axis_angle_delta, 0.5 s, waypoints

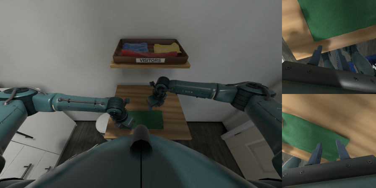R 453 -77 87, 6 12 -99, 57 -82 -6, 39. L 327 78 80, 3 -11 -99, -47 -88 8, 39. Base. Head 0 48. Camera 108 0 596, 67 0 -74, 0 -100 0

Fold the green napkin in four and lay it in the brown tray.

right position: 0.7 6.5 -4.1; rotation: -0.17 0.22 -0.96 33.4
left position: -0.2 -7.1 -2.6; rotation: 0.22 0.23 0.95 27.4
base: 0.0 0.0 0.0
head: 0.1 -0.1
